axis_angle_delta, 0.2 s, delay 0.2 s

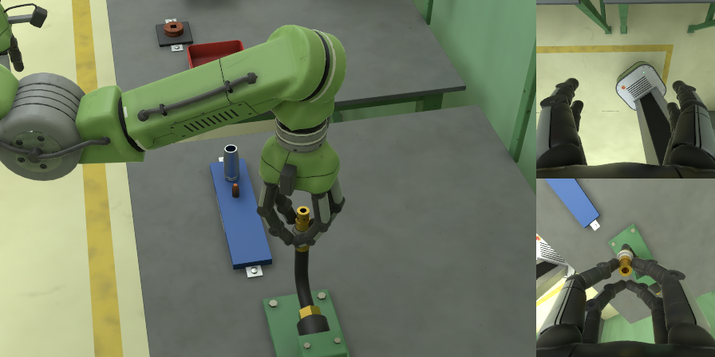R 450 -609 190, 0 0 -100, 35 -94 0, 14, tips 18 -15 147, 18 15 147, -18 6 146, -18 -6 146. L 381 -74 186, 1 -2 -100, -64 -77 1, 126, tips 18 74 147, 18 -74 147, -18 -74 147, -18 74 147. Base. Camera -165 -1101 979, 56 49 -67, 66 -75 0

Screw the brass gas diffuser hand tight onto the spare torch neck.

right position: 0.3 -0.5 -0.1; rotation: 0.01 0.01 1.00 17.7; gripper: 2.1; thumb: 0.0 -0.5 0.0; index: 0.0 0.5 0.0; middle: 0.0 0.6 0.0; ring: 0.0 -0.6 0.0
left position: 0.0 0.0 0.0
base: 0.0 0.0 0.0
